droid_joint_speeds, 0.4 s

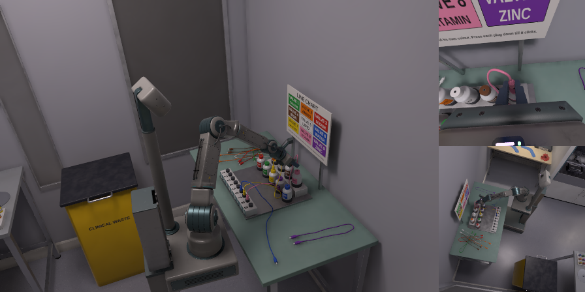R joints -67 43 -41 101 12 6 26, 629 335 192, 70 8 -71, 11 -99 0, 12. Torso joints 583. Base. Camera -50 -1080 1295, 16 83 -53, 97 -24 -9

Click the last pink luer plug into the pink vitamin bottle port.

[0.04, 0.04, 0.05, 0.03, 0.01, -0.08, 0.00, 1.00, 0.000, 0.000, 0.000, 0.000]
